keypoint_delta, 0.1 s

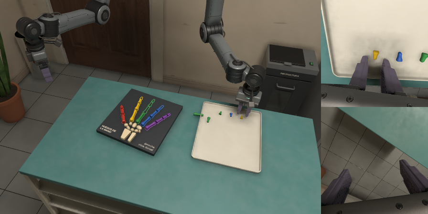R -494 706 897, 0 100 0, 46 0 -89, 94. L 378 862 811, 0 100 0, -92 0 39, 27. Base. Camera 892, 0 72 70, 100 0 0

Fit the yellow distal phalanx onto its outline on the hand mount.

R500500500 L500510499501500500501500500
